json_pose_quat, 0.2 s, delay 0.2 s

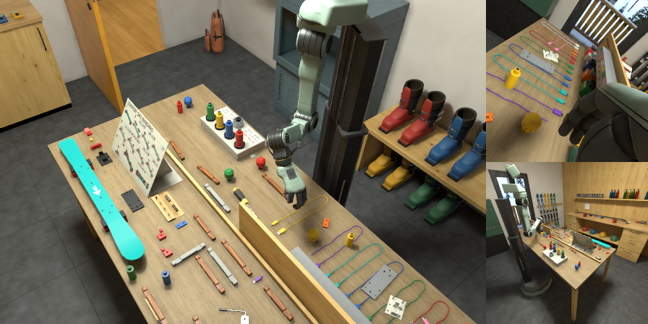R 214 334 1019, 1 -1 -100, -28 96 -1, 45, tips 19 24 148, 30 88 150, 8 88 150, -13 48 80. Base. Camera 622 1339 2298, -14 -69 -71, -98 19 0
{"arm": {"position": [0.214, 0.334, 1.019], "rotation": [0.006, -0.140, 0.990, -0.004], "gripper": 0.045, "thumb": [0.019, 0.024, 0.148], "index": [0.030, 0.088, 0.150], "middle": [0.008, 0.088, 0.150], "ring": [-0.013, 0.048, 0.080]}, "base": [0.000, 0.000, 0.000]}

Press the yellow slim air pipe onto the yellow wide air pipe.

{"arm": {"position": [0.130, 0.389, 0.992], "rotation": [0.002, -0.371, 0.929, 0.001], "thumb": [0.019, 0.024, 0.149], "index": [0.030, 0.089, 0.150], "middle": [0.008, 0.089, 0.150], "ring": [-0.013, 0.048, 0.079]}}
